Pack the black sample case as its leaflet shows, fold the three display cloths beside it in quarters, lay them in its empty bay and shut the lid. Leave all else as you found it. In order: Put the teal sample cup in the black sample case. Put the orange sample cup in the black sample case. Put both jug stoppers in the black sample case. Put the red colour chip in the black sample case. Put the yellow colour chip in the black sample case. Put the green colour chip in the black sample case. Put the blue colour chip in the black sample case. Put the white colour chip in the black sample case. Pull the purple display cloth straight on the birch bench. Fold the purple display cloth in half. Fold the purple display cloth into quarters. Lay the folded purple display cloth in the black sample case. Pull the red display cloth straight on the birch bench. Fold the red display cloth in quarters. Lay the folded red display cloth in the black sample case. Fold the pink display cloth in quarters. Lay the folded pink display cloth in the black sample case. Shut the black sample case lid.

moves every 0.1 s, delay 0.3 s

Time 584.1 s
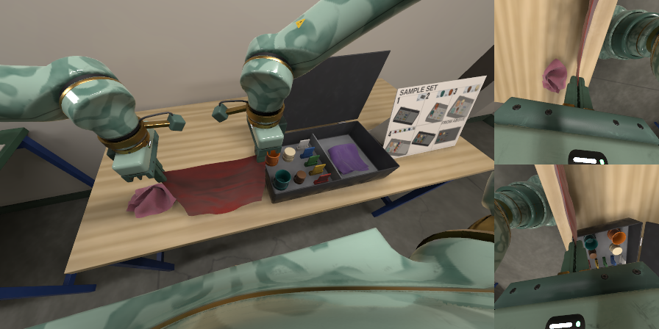C555 R509588316500600499479501598002e568493310 L449589303500600500521500402002e387517270 E486555

R496509517 L496509517
R496510516e498514508 L496510516
R497511515e500518509 L496511516
R497512515e498516508 L497512515
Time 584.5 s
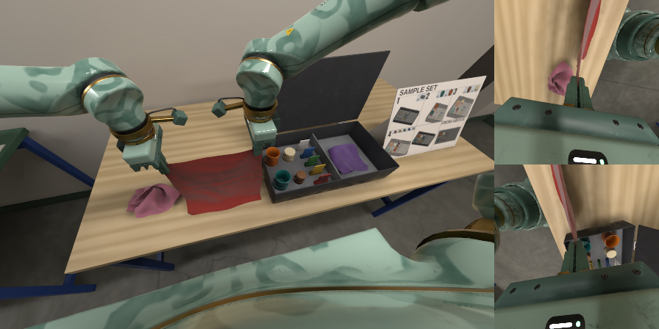C555 R507591324500600499479501598002e567499314 L447593311500600500521500402002e389520272 E486555

R497513515 L497513515
R497513515 L497513515
R497513515 L496513515
R497513515 L496512515
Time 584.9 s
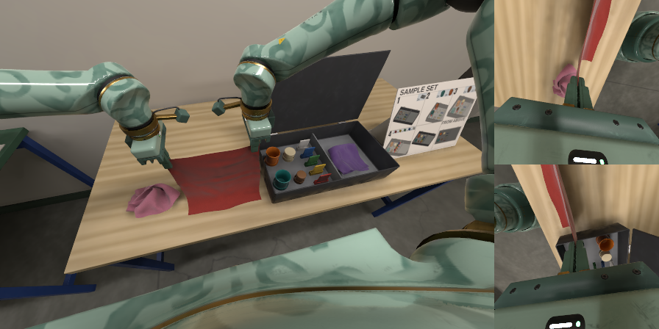C555 R506596331500600499479501598002e566506317 L446598318500600500521500402002e391523275 E486555

R496513514e496516506 L497513515
R496513514e498520507 L497513514
R497512515 L497513514
R497512515 L497512515
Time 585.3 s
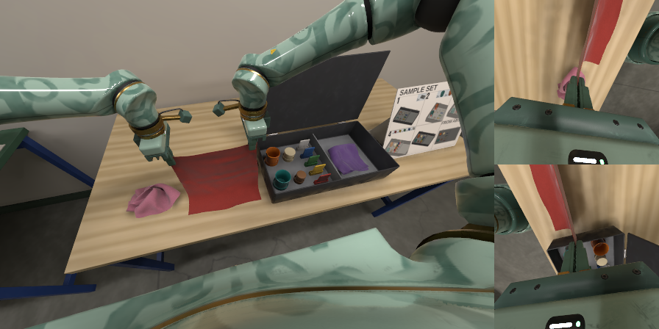C555 R504603337500600499479501598002e563512320 L445604325500600500521500402002e394527278 E486555

R497513514 L496513515
R497513515501499500500 L496512515
R497513515 L497513515
R496513515 L497512515
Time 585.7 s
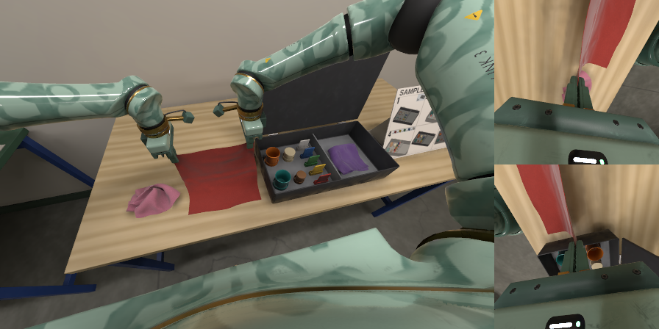C555 R503608344500600499479501598002e561519322 L443610331500600500521500402002e397531281 E486555

R496512515 L497513514
R497512514 L497512514
R497511513 L497511513
R498509511 L498509512
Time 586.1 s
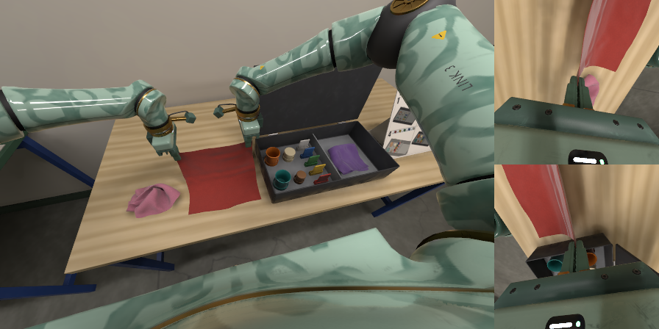C555 R501614351500600499479501598002e557525323 L442616338501600500521499402002e401536284 E486555

R498507507 L499507508
R499504504 L499503505
R499501502 L499501502
hold
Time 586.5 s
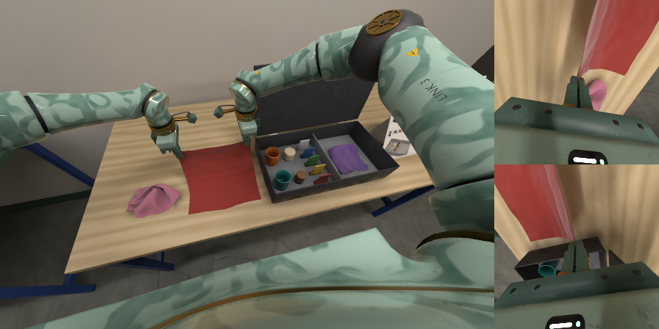C555 R500619356500600500479500598002e554529323 L441621343501600500521499402002e405539286 E486555

L500500499500500501500
hold
hold
hold
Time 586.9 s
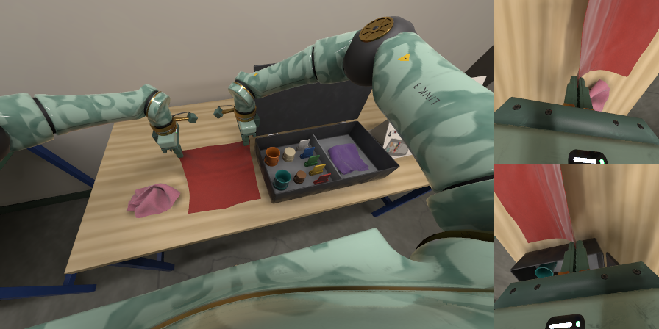C555 R500620357500600500479500598002e553530324 L440621344500600500521500402002e405540286 E486555

R501500497 L501500498
R502501495501500500500 L501500495501500500500
R503502492502500501500 L502502491502500500500
R503503488503500501500e511500501 L503503488503499501500
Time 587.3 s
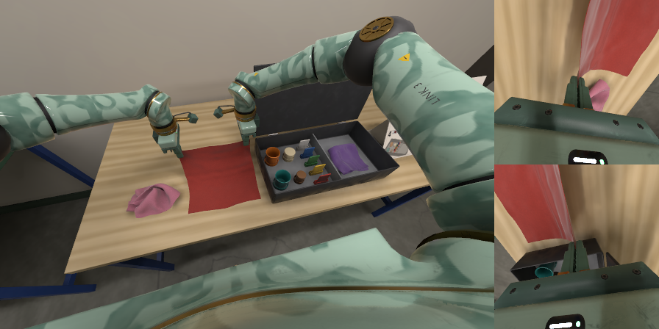C555 R500620357500600500479500598002e554530324 L441622344500600500521500402002e405540286 E486555

R503504485503500501500e513502501 L504504485503499501500
R504505483503501501500e512499500 L505504484504500501500
R504506483504500501500e508498500 L505505484504500501500
R505507483504500501500 L504506483503500500500
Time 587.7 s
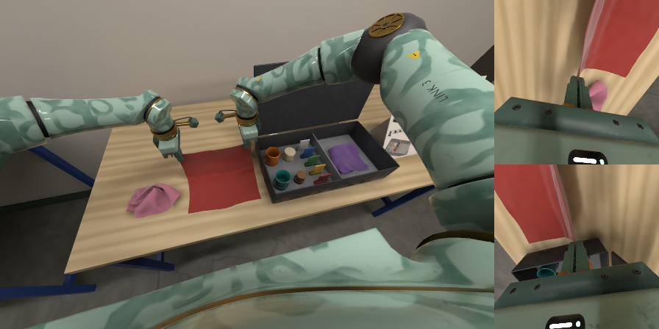C555 R501621352499600504479496598002e558529324 L442623339499600504522504402002e401539284 E486555

R504508483503500501500 L504507483503500500500
R503508484503500500500e507504500 L503508484503500501500
R504509485503500500500e507510501 L503510485504500501500
R504510485504500501500e507508501 L504511485504500501500e496502497
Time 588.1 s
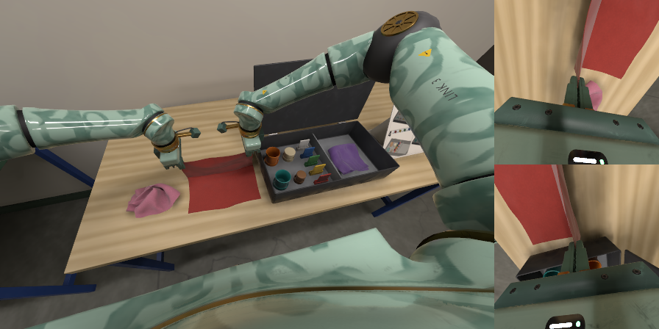C555 R503624345497600509479490597002e561529324 L443625332498600509521510403002e397539282 E486555

R503511485504500501500 L504511484503500501500
R503510485503500501500 L504509485503500501500
R503511485503500501500e504510500 L503510485503500500500
R503511486503500501500e506514500 L503511486503500500500
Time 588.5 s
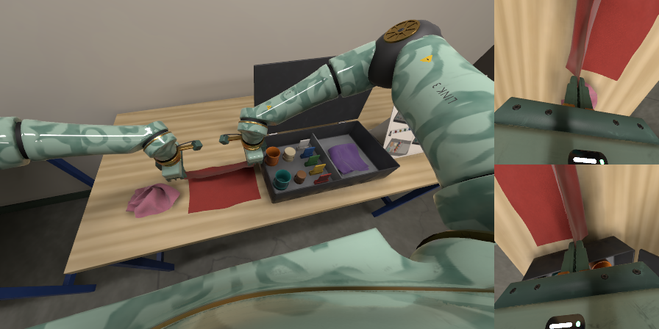C555 R504628339497599515479485597002e564532324 L445630326496599515521515403002e396540280 E486555

R503511487503500501500e504513500 L503511487503500501500
R503511488503500500500e501512500 L502512488503500501500
R503511489503500500500e499509500 L502511489503500501500
R502512488503500501500 L502512488
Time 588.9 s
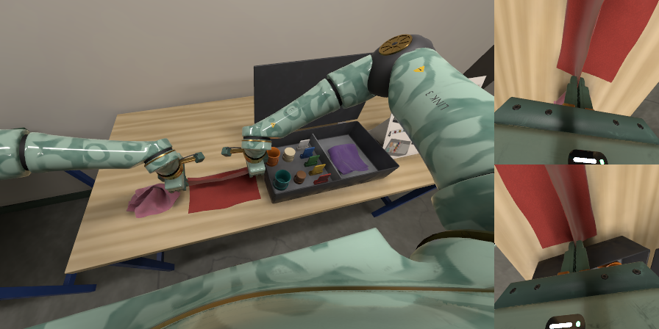C555 R505634333495598519480480596002e565537324 L446635320495598519521520404002e394543279 E486555

R502512488503500501500 L503512489502500500500
R502512489 L503511490503500500500
R502511490502500500500 L502510490
R502511490 L502510490502500501500
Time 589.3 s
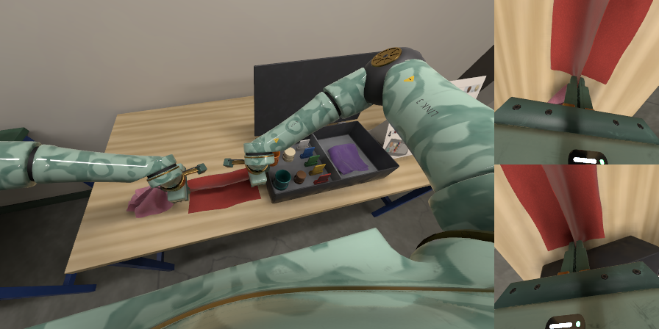C555 R506639328495597523480476595002e565541324 L447640316495597523521523405002e394547279 E486555

R502510490502500501500 L502509491
R502509491 L502507492501500500500
R502508492 L501506494501500500500
R502507493501500500500 L501505495
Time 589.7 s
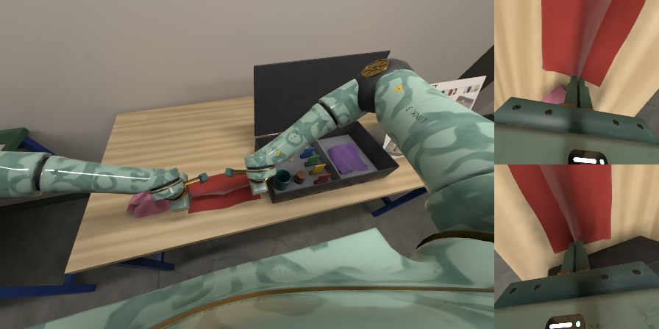C555 R507644324494596526480474594002e564545324 L448645312494597525520526406002e395551278 E486555

R502505495 L501504496501500500500
R501502497
hold
L500500499
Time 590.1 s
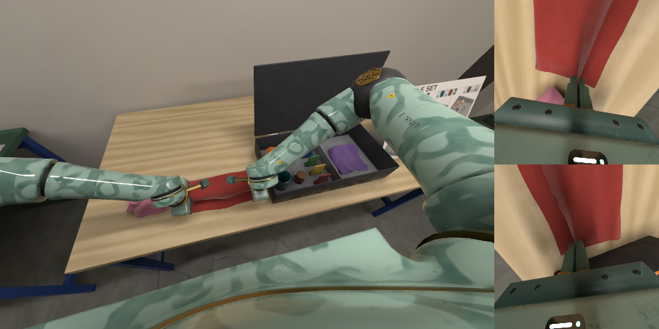C555 R508647322494596527480472594002e564548323 L448647310494596527520527406002e395553278 E486555

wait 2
L500499500
R500500500500500500524 L500499500500500500524
hold
R500499499
hold
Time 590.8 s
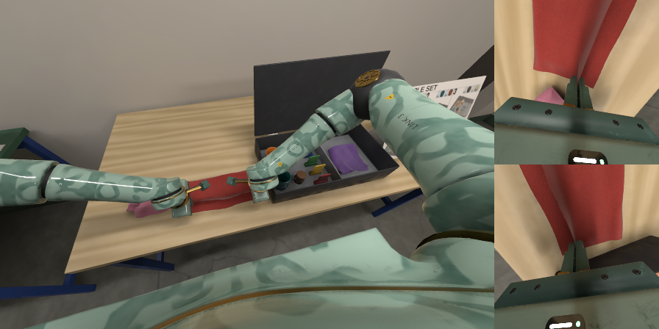C555 R508647321494596527480472594002e564548323 L448647309494596527521527406002e394553278 E486555

L500499499
hold
R501499499500499500500 L499498498
R502498498 L499497497
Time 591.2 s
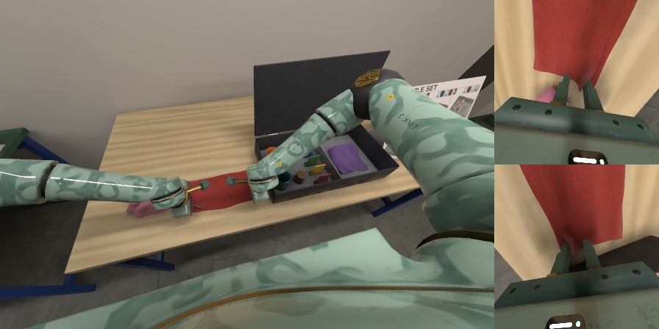C555 R508647321494596527480472594026e564548323 L448647309494596527521527406026e394553278 E486555

R502496497 L499496497
R502495497499500499500 L498495497499501500500
R502494498 L497493496
R503492497499500500500 L497491495498500500500
R504491497498500500500 L497490494
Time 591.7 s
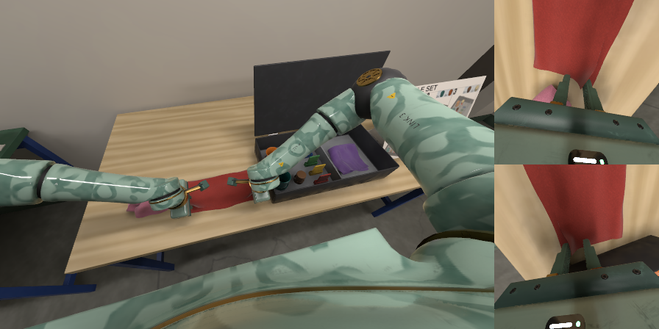C555 R509646320494596527480473594026e564547324 L448646308494596527520527406026e393551277 E486555

R503488497497500499500 L498488495498500499500
R502484497497500499500 L498486495496500499500
R501480497496500499500 L498482497495500499500
R501476498494500499500 L500479497494500499500
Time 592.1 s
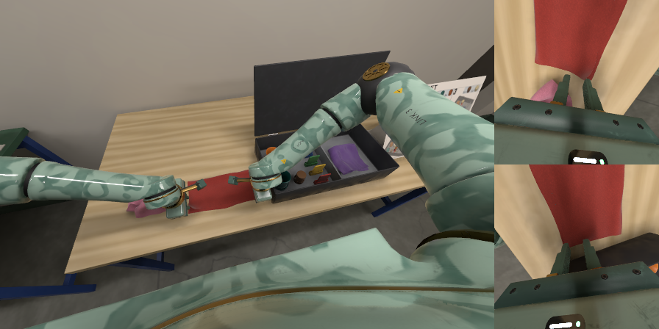C555 R510643319495597524479475595026e566544324 L446642306494597524520525405026e391548276 E486555

R500474498493500499500 L502478498494500499500
R499473498493500500500 L502479498494501499500
R499474498494500503500 L502481499494504499500
R500476498494500506500 L502484500495507499500
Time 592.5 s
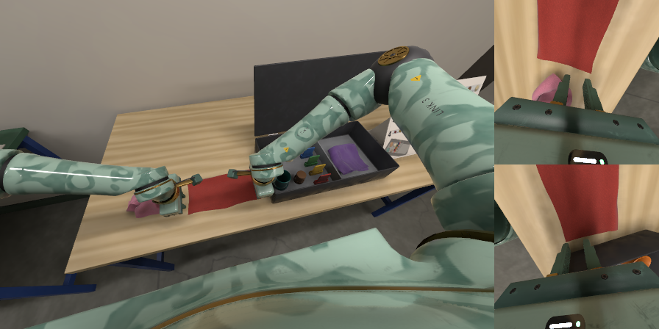C555 R510633318496598517479482596026e569536324 L446634305496598517520518404026e389542275 E486555

R501478499493499510500 L504488501496510500500
R501480500492499514500e537495490 L505491502496513500500
R501480501492499516500e540499487 L505492502496515500500e506489505
R501480500493499517500 L504493502497515500500
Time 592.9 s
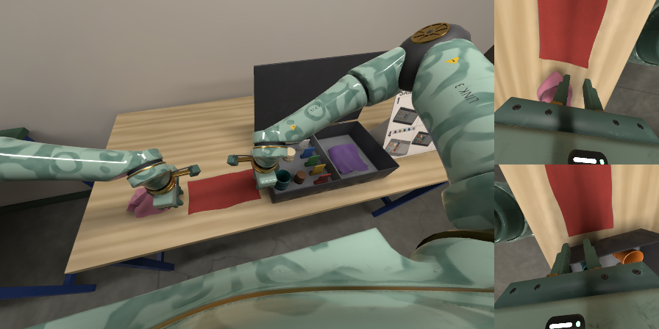C555 R510623317489599508479490597026e579531321 L447627305498600510513510401026e389536275 E486555

R501479500493499517500 L505493502497515500500
R502480500493499516500 L505494502497515500500
R501482501494500515500 L504494502497514500500
R501484500495500513500 L503495501498511500500
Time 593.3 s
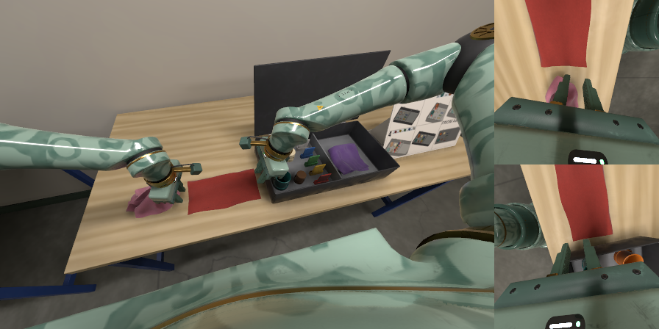C555 R510614318466594497479495598026e596532315 L449624305500600505491504400026e392532277 E486555

R501488500496499510500 L502496501499508500500
R500492500497499506500 L502497501499505500500
R500497500499500503500
hold
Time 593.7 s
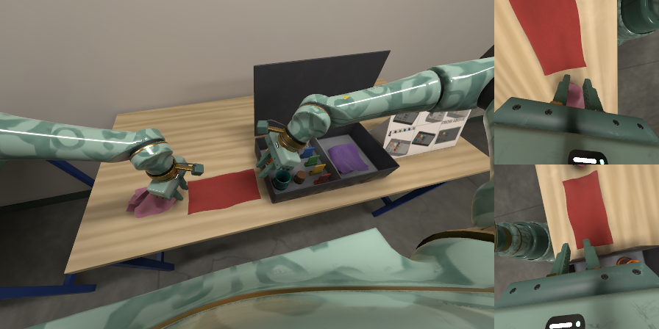C555 R511606318447584490479499598026e606535309 L450621306500600501473501404026e393530278 E486555

hold
hold
R500499500499500501540 L501501500500502500534
R500498500499500502540 L502501501500504500500
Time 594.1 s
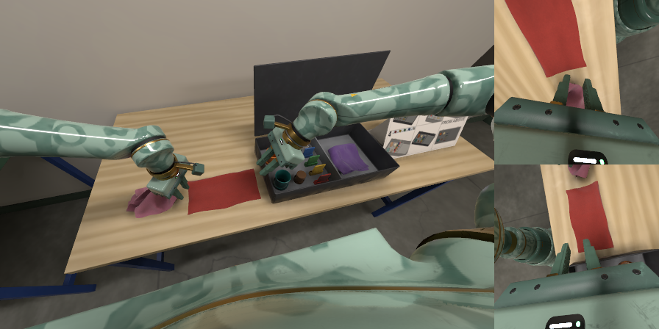C555 R511605318444582488478499598026e607535308 L451621307500600500470500405026e394530279 E486555

R500496500499500505540 L505502502500506500500
R499494500498500507519 L507504503500508500500
R499492500497500510500 L510506504500511500500
R499491501497500512500 L512507506500514500500
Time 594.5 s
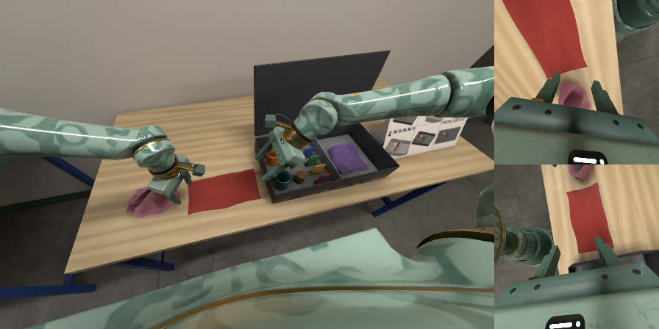C555 R511604318441580487479500598070e609536307 L452621307500600500464500407060e395530280 E486555

R500489501497500514500 L514508507500516500500
R500488502497501515500 L515508507500517500500
R499487502496501516500 L515508507500518500500
R499487501496500516500 L515509507501518500500
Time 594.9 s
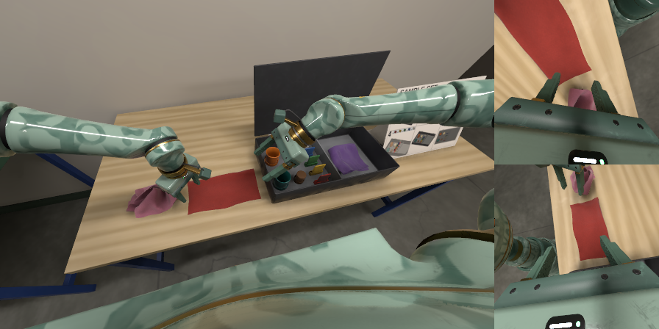C555 R511600319428568484478500598085e614541302 L457625310500600500447500415060e401532284 E486555

R499487502497500516500 L516509507501518500500
R498487502497500516500 L516509508500518500500
R497488501496500516500 L516510508500518500500
R497488501496500515500 L516511508500518500500
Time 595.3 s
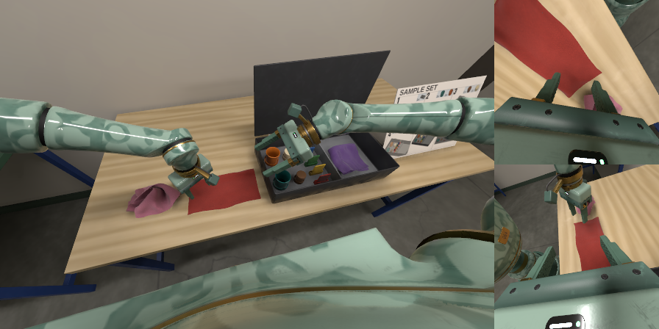C555 R510594320415549481479500598085e618547297 L464629313500600500426500433060e408534288 E486555

R496488501497500515500 L516512508500518500500
R494488500497500515500 L516512508501518500500
R494489500497501514500 L515513507501516500500
R494490499497500513500e497511500 L513515506500513500500
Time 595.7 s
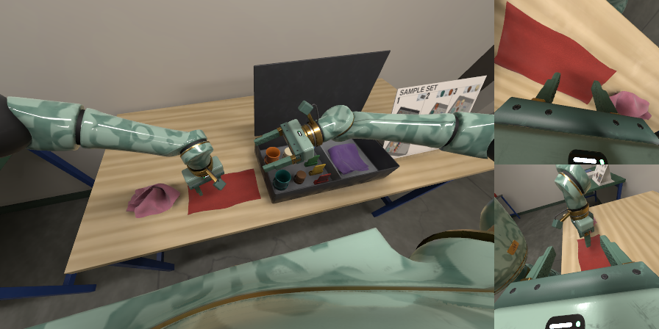C555 R509589321406527479479500598085e619553295 L471634316500600499410499456060e416538291 E486555

R494492499497500511500 L511515505500510500500
R495494499498500509500 L508515503500507500500
R496495499499500506500 L504512502501504500500
R497496499499500504500 L502510500501503500500
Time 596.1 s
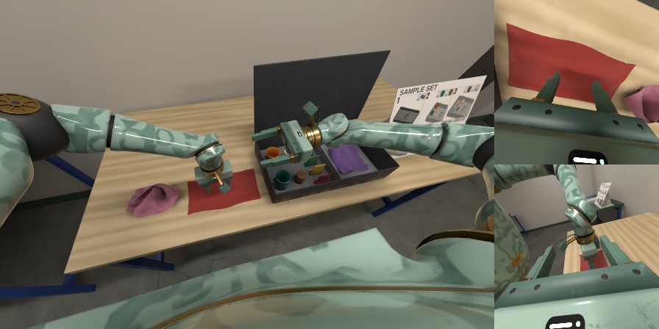C555 R507585321403508479479501598085e617558294 L477640319499600499403499475060e424543293 E486555

R498497499499500503500 L501507500
L501505500
R500500499500500501500
L500500500
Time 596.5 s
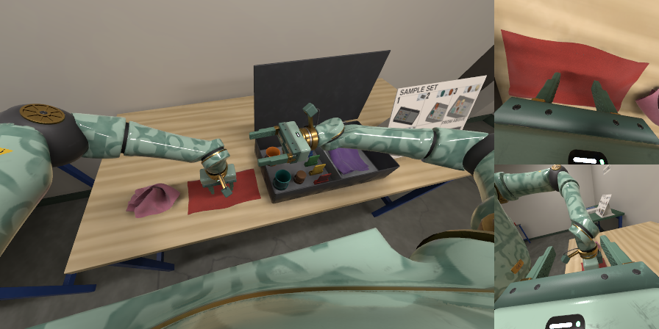C555 R505583321402501479479501598085e616561294 L478644320499600500402499480060e426546294 E486555

hold
R499499500
hold
L500501499
L500503500
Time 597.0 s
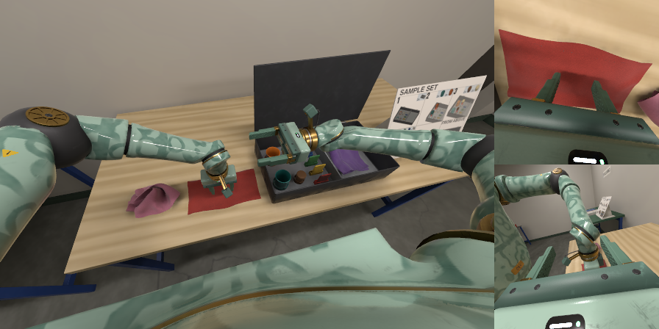C555 R505583321402500479479501598085e616561294 L478645320499600500402499480060e426547294 E486555

L500505500500499499500
L500507501
L500508501
L501508500
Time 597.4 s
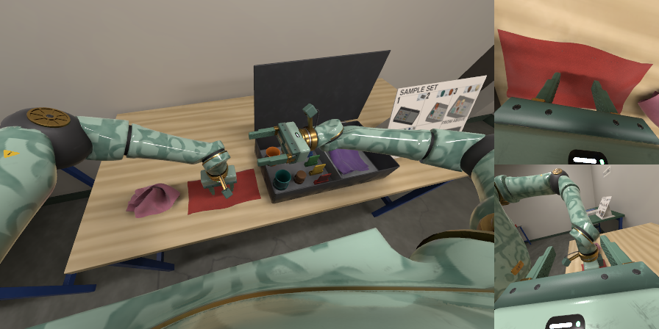C555 R505583321402500479479501598085e616561294 L478646320499600500402499479060e426548293 E486555

L501506500
L500503500
L500501500
hold
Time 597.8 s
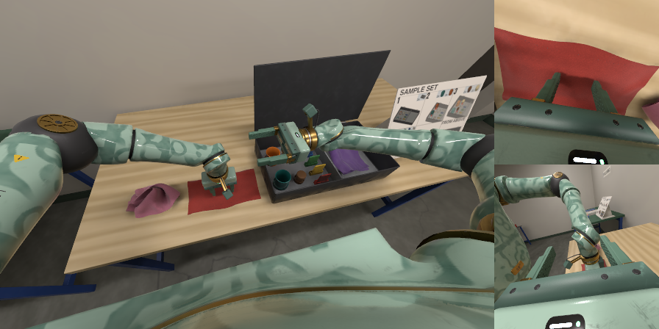C555 R505583321402500479479501598085e616561294 L479650320500600500402500479060e427550293 E486555

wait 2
L500501499
L499502499
L499503500
L500502500
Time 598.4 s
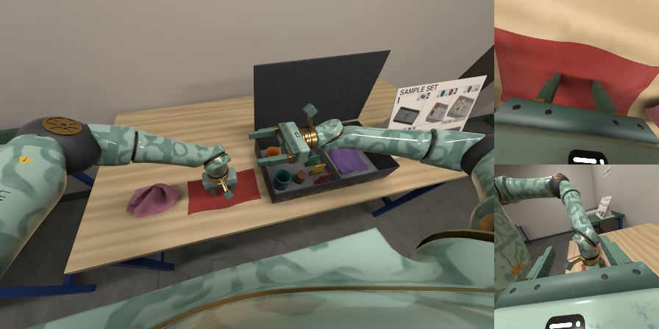C555 R505583321402500479479501598085e616561294 L479650320500600500402500479060e428551293 E486555

L500502500
L500502500
hold
hold
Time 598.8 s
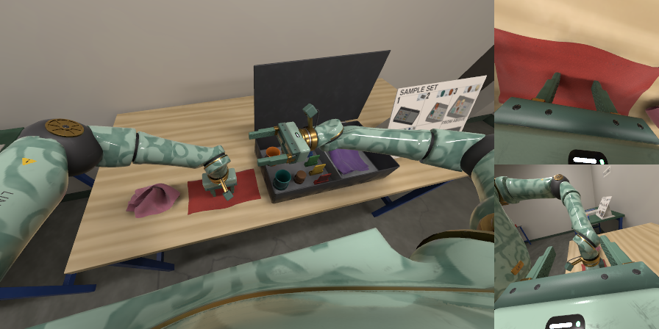C555 R505583321402500479479501598085e616561294 L478651320500600500402500479060e428552293 E486555

hold
hold
L500503500
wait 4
L500502500500500500490
L500502500500500500490
L500502500500500500490
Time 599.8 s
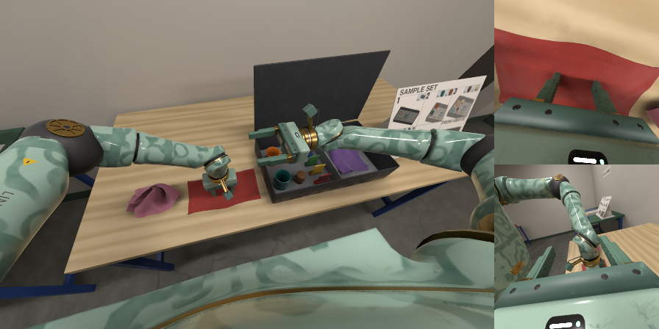C555 R505583321402500479479501598085e616561295 L478651321500600500402500479060e428552293 E486555

L500502499500500500490
L500502499500500500490
L499502500500500500490
L499502499500500500490
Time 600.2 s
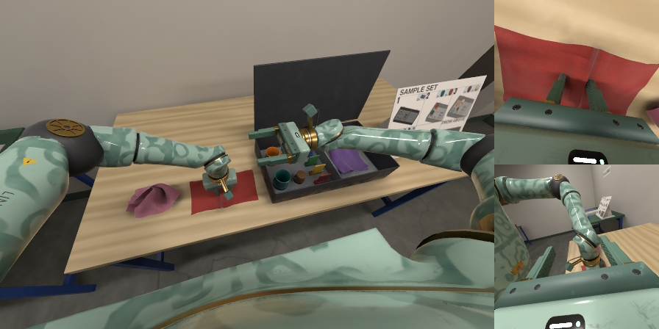C555 R505583321402500479479501598085e616561295 L479651321500600500402500479040e428552293 E486555

L499502499500500500490
L500503500500500500490
L500502500500500500490
L500502500500500500490
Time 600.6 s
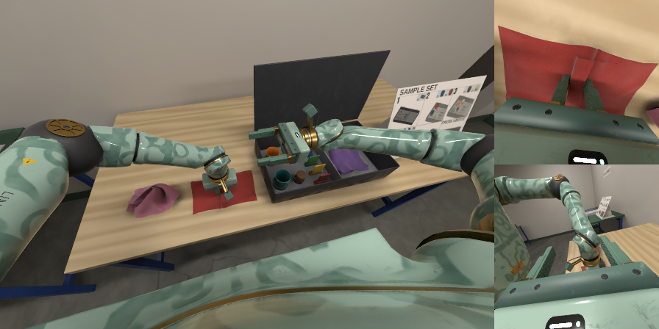C555 R505583321402500479479501598085e616561295 L478651320500600500402500479021e428552293 E486555

L499503500500499500494
L500502500500499500495
hold
hold
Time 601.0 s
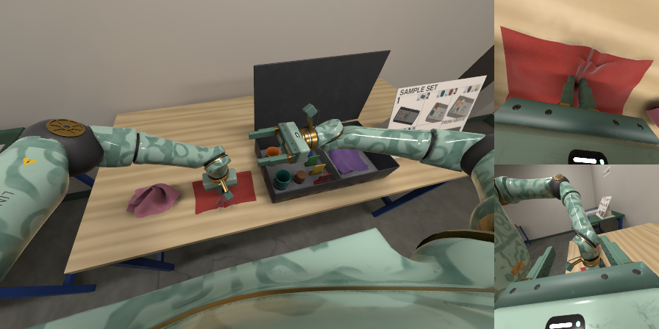C555 R505583321402500479479501598085e616561295 L479651321500600500402500479004e428552293 E486555

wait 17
L500503499
hold
L500502499
hold
hold
hold
hold
hold
hold
hold
L500503500
hold
L500502499
hold
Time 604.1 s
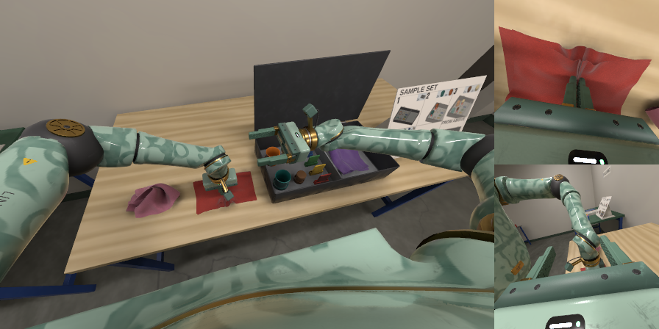C555 R505583321402500479479501598085e616561295 L479651321500600500402500478004e428552293 E486555

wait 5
L500503500
hold
hold
L500502499
hold
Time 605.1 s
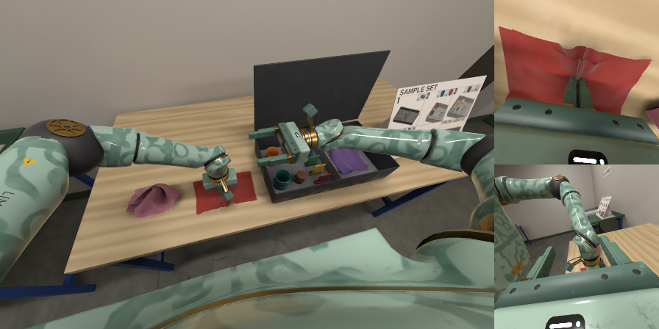C555 R505583321402500479479500598085e616561295 L479651321500600500402500478004e428552293 E486555

hold
hold
L500502500500500500509
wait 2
L499502499
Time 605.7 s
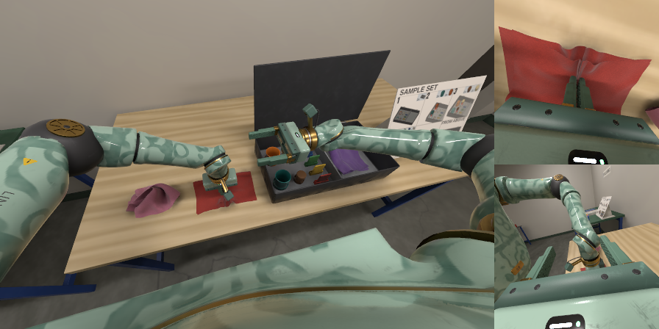C555 R505583321402500479479501598085e616561295 L479651321500600500402500478004e428552293 E486555

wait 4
L499503499500500500494
L499503499500500500494
hold
L500502500
